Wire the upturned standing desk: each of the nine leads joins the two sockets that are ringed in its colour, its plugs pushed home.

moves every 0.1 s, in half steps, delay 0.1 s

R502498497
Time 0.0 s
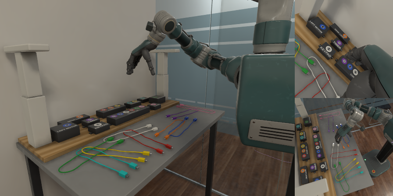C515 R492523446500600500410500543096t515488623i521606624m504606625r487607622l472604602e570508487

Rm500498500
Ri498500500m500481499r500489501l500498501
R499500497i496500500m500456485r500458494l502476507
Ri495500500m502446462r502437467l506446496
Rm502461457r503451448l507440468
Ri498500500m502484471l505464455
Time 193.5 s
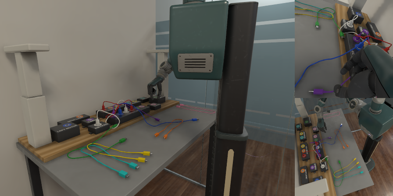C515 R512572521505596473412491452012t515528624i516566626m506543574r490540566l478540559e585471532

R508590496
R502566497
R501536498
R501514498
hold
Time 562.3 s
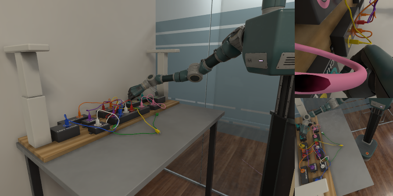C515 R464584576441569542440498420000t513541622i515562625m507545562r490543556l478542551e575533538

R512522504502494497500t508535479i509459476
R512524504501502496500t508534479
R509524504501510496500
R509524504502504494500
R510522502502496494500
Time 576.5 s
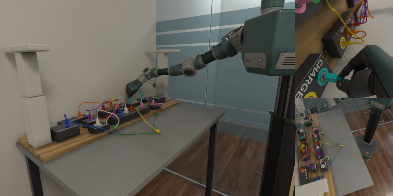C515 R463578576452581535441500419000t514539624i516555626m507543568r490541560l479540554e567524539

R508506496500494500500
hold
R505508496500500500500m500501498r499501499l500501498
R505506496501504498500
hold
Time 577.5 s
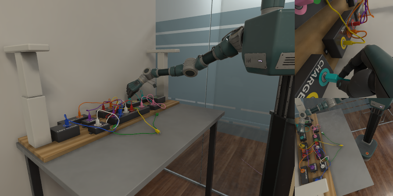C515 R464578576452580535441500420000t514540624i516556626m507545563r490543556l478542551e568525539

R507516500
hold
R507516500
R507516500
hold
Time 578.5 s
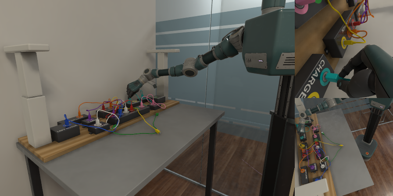C515 R464579576451580535441499420000t513540624i516556626m507545563r490543556l478542551e567525539

R510522500
hold
hold
hold
R506522502
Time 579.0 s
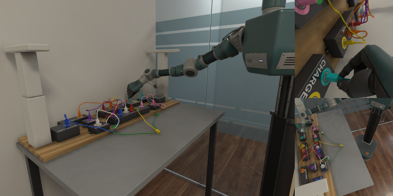C515 R464579576451580535441499420000t513540624i516556626m507545563r490543556l478542551e568525539

R506524502
hold
R513526499
R510526500
R507526500
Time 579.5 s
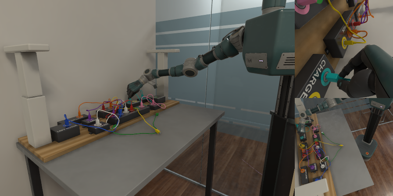C515 R464579576451580535441499419000t513541624i516556626m507545563r490543556l478542551e567525538

hold
hold
hold
R512526501501496496500
R513526499t504517494i504480492
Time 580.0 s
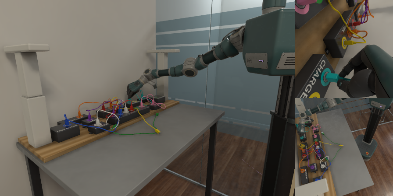C515 R464579576451580535441498419000t513541624i516556626m507545563r490543556l478542551e567525538

R509526501502502494500
R505528503502506494500
R512532504502502494500
R519532504503496495500
R518532505505498493500i495488494
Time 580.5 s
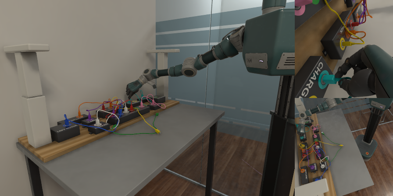C515 R463579575450580534441497419000t512544623i524550624m507545563r490543556l478542551e566525538

R514532507503502492500
R513530509i498487494
R509526504
hold
hold
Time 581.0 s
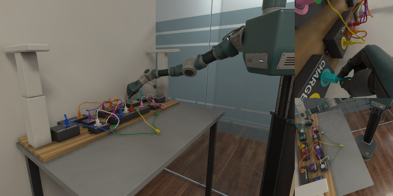C515 R464579576450580534441497420000t510545623i519551625m507545563r490543556l478542551e566525538

hold
R509522504t506512495
R505514503t506505497i499492496m500499503r500499502l500499501
R503504502t505492501i497504500m500498507r500499504l501498505
R503496499t505484502i497514501m500500508r500497507l501498507
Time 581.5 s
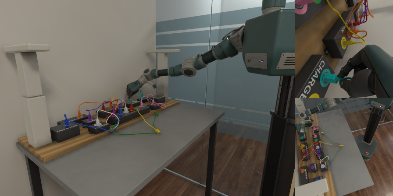C515 R463579576452581534441498420000t510544622i518550624m507545565r490542557l478541551e565524537

R505492496t505483502i497517501m500499508r500498507l500499506
R507490490i497516501
Rt500496500i498506500m499500502l500500502
Ri500501500m499500501r500500502
Ri501498500
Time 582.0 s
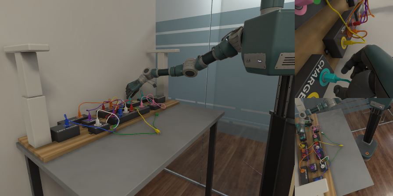C515 R464579576453581535440500420014t515527624i515569625m506544574r490540565l478539559e568525539

Ri500498500
hold
hold
R509498494t500504500i500496500
R515500493
Rt500504500i500495500
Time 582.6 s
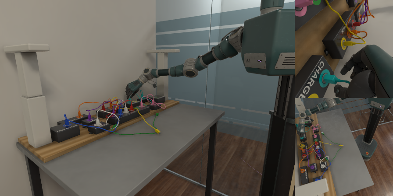C515 R464579575453581535440500420012t515528624i515566625m506543574r490540566l478539559e569526539

R509498497t500503500i500495500
Rt500503500i501495500
Rt500503500i501495500
Rt500503500i501495500
Rt500503500i500495500
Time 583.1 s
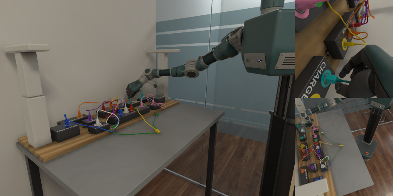C515 R465579575453581535440500420001t515534624i516558626m506543574r490540566l478539559e571527540

R504500498t500504500i500495500
R501502498t500504500i501495499
R499504497t500504500i500500499
R499506497t500502500i501495499
R501508498t500507497i501491497m501500498r500501498l501500499
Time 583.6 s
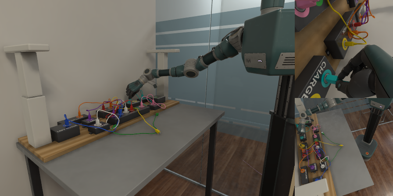C515 R464579575453581535440500420000t515538625i516554626m506543574r490540566l478539559e570526540

R503508499t501507497i502489497m501500497r500500497l501500497
Rm500500497r500500497
Rm500500497r500500497l500500498
Rm500500497l500501498
Rr500501498
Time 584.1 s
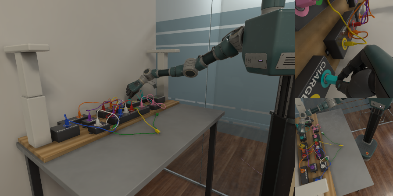C515 R464579575452581535440499420000t515537624i517552626m506543571r490540563l479539556e568526539

hold
R506512499
R507514497
R507516497
R508518498
R507518500t501508498
hold
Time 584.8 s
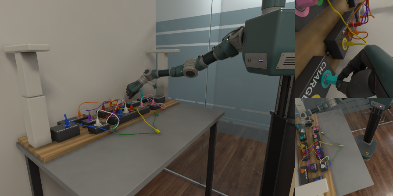C515 R464580575452580535440499420000t515537624i517551626m506543569r490541561l479540555e568526538

hold
R506512499
R506506499t500503499i500497499m500500501r500500501l500499501
R506502499t500496500i499507500m500500504r500500502l500500502
R504494498t500491500i498513500m500500505l500500502
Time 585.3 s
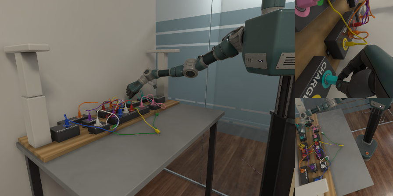C515 R464580575452581535440499420000t515537624i517552626m506543569r490541561l479540555e568526539

R508482496t500491500i498513499r500500502l500500502
R511464491i499511499r500500502l500500502
R519434487502502501500i499504500r500500502e544488535
R526414479500502500500r500500502l500500501e552478544
R531418466498502496500e549474541
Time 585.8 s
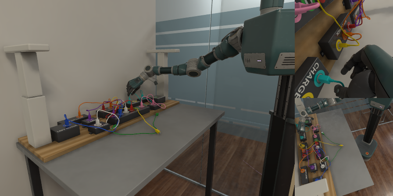C515 R467571574453581536440500420012t515528624i515567625m506543574r490541565l478540558e575526543

R531438451493504493500i500499500
R532460432489508488500l501499501
R535478417487510484500
R538490407484510481500
R539494405482510480500
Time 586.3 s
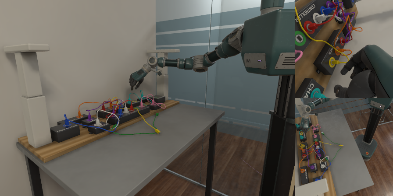C515 R475560559462587532436500423012t515528624i515566625m507543574r490541566l479539560e587520552

R541498406482512480500
R541502406482512480500
R541506406481512482500
R539510405481510482500
R541514406481510482500
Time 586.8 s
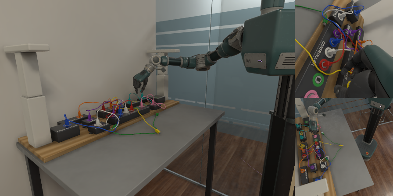C515 R486561532482597519428500430012t515528624i515566625m507543574r490541566l479539560e591519554

R539516405480512484500
R541520406480512484500
R541526406480510484500e500516493
R541530406480510484500
R541532406480510484500
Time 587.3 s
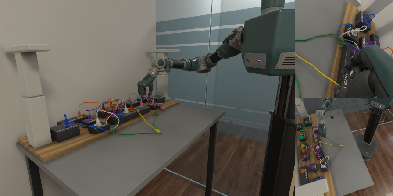C515 R497567507498600502422500437012t515528624i515566625m507543574r490541566l479539560e592522553

R541536406479512485500
R541538406479512485500
R540542411480510486500
R537544419482508487500
R529552440485506490500
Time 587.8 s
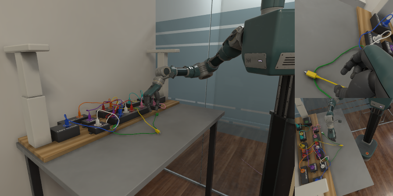C515 R507577483511598483416500445012t515528624i515566625m507543574r490541566l479539560e592531548

R520560460489504495500
R511554481
R506540492500502500500
R501520498
hold
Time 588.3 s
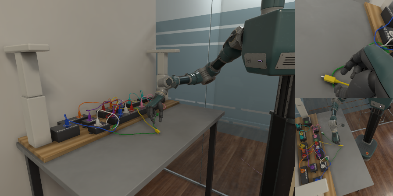C515 R511589476514596477415500448012t515528624i515566625m507543574r490541566l479539560e594539543

R501500498
hold
hold
hold
R501500498
R500500500
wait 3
R500510493493498495500
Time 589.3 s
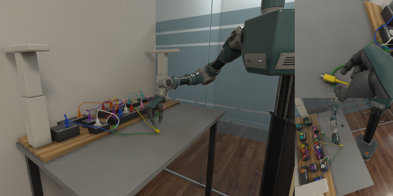C515 R510590476514596477415500448012t515528624i515566625m507543574r490541566l479539560e594539543

R499522487485494490500
R497530483481494489500
R496528485482494490500
R498528489484494489500
R500526493484494489500
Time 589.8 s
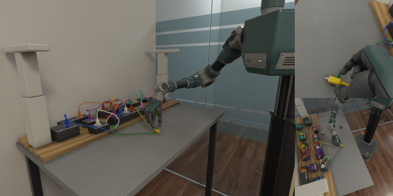C515 R510595473521592468417500445012t515528624i515566625m507543574r490541566l479539560e592543539

R502522497
R501514498497498498500
hold
hold
hold
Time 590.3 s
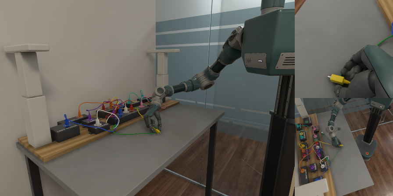C515 R509600472528587461419500442012t515528624i515566625m507543574r490541566l479539560e590546536

R504500501t500504500i500496500
R508500503i501496499l500500499
R513500506t500501500i500498500l500500499
R514502507t500501500i500498500l500499500
R511506505t501506498i501493498m500500499r500500499l500500499
R507510500500500500500t500501500i500498500m500500501r499500500l500500501
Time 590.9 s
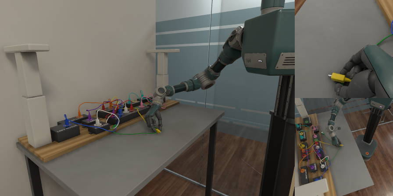C515 R511600474528587461419500442008t515530624i515564625m507543574r490541566l479539559e592545537

R504510498t501504499i501494499m500500499r500500499l500501500
Rt500508498i501491498m500500497r500500497l501501498
Rt501512496i502489496
Rt501511497i502489496m500500497r500500497l501500497
Rt501508498i501491497m500500497r500500497
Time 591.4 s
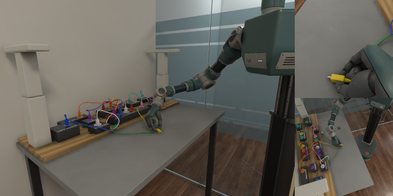C515 R511601474527587460419499442001t515535623i516559625m507543571r490541563l479540557e592545537

R508504498m500500497l500500498
R508502498t500507498i500492498m500500497r500500497l500500498
R506502499t500506498i500493498m500500497l500500498
Rt500503499i501495499m500500497r500501497l500501498
Rt500502500i500496499m500501498r500501499
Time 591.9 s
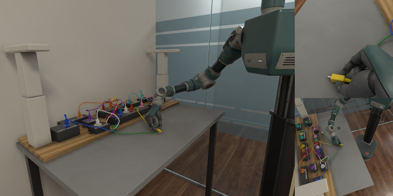C515 R511600474528587460419499442001t515536623i516559625m507544567r490540559l479540554e592545537

Rt500501500i500498499m500501500r499502500
Rt500503499i500497499m500500502r499501502l500500501
Rt501508498i501492498
Rt501512496i502488496m499500500r500500499
R504496498m500501498r500501498l500501498
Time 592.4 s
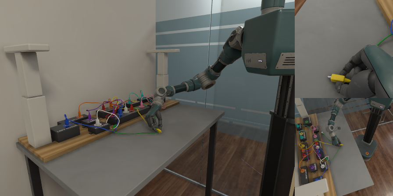C515 R511600474528587460419499442002t515535623i516559625m507544566r490542559l478541554e592545537

R504486498i502488496r500501497
R503470499m500500498
R501454498m500500498
R499438497
R498432499
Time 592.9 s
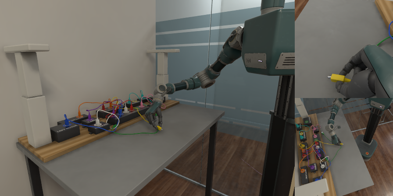C515 R512595474528587460419500442001t515536623i516559625m507545564r490543557l478542552e592543539

R501454498
R503482499
hold
hold
hold
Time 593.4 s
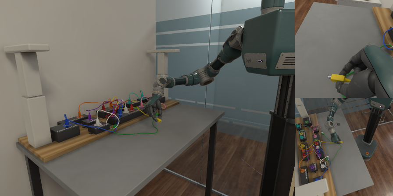C515 R512586474528587461419500442001t515536623i516559625m507545563r490543557l478542552e592540542

R502488497
R499474497
R488462506503502502500
R481460513507502505500
R486472510
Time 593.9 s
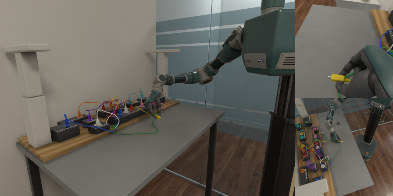C515 R510581475527588462418500442001t515536623i516559625m507545563r490543557l478542552e591538543

hold
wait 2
R501500498
B500499500
B501493500
B501483499
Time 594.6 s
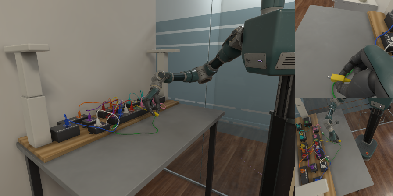C515 R509579476527589463418500442001t515536623i516559625m507545563r490543557l478542552e589537543

B502471499
B502463499
B503459499
B503461499
B503467500
